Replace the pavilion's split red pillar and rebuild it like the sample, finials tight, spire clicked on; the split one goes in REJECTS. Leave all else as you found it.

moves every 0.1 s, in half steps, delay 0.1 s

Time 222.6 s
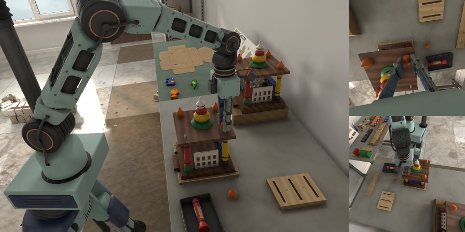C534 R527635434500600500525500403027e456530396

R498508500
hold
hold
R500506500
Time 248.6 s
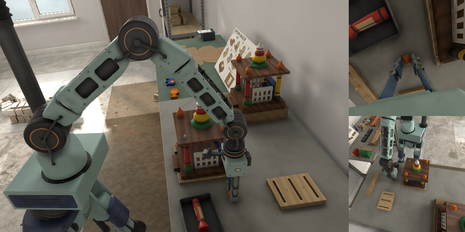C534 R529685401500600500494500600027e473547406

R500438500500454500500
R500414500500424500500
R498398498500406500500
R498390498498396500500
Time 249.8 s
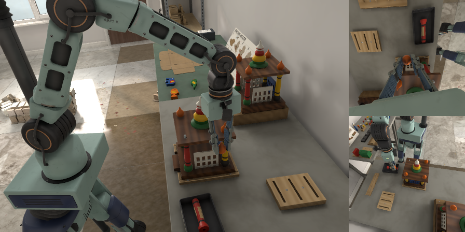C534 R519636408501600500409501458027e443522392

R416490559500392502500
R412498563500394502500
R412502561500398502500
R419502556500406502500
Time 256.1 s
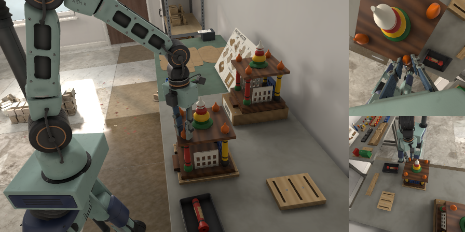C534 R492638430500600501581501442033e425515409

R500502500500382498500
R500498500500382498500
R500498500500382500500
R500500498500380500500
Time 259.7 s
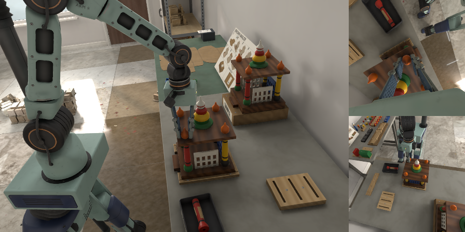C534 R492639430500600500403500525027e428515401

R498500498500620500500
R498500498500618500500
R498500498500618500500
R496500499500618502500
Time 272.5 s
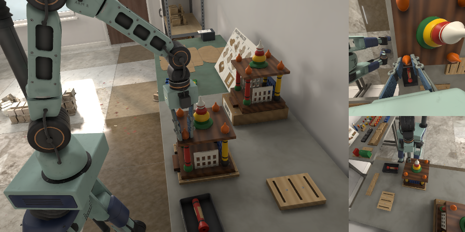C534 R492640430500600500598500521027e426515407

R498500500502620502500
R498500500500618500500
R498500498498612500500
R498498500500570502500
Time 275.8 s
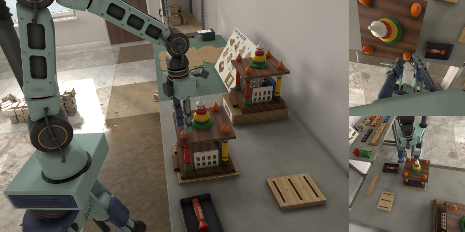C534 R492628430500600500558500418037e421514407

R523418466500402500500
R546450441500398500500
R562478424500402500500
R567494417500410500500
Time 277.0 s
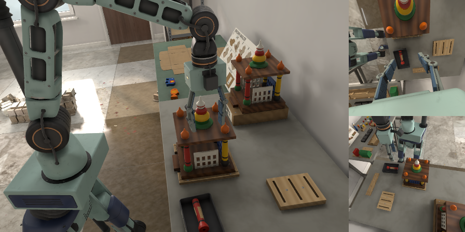C534 R510613407500600501596500527075e427515403

hold
R500502500
R500504500
hold
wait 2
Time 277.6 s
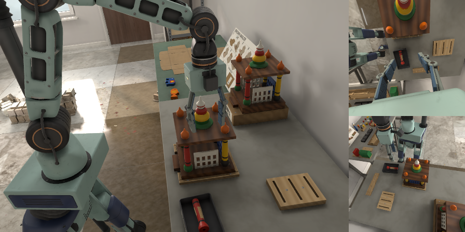C534 R510613407500600501596500527075e427515403

hold
hold
hold
hold
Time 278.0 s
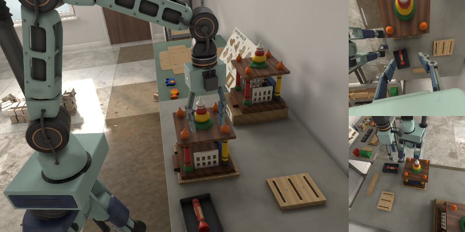C534 R510613407500600501596500527075e427515403

hold
hold
hold
hold
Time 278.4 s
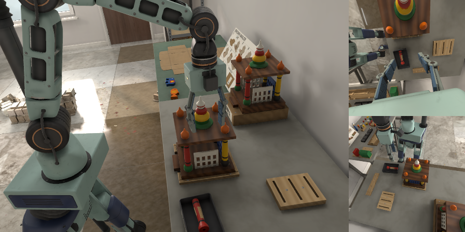C534 R510613407500600501596500527075e427515403

done
